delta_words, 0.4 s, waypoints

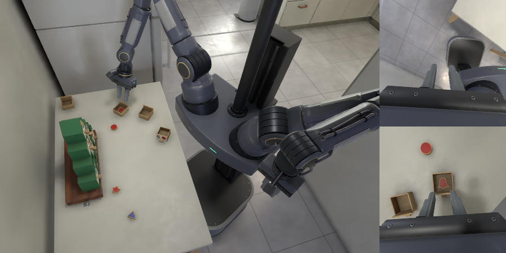R -263 932 864, -15 95 -26, -86 1 51, 31. L 288 717 317, 0 100 0, -68 0 73, 25. Base. Camera 1012, 5 80 60, 100 -7 0

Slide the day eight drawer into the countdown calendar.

R right 13 down 14 away 22 tipnear 10 tipleft 6 L away 1 B500500500
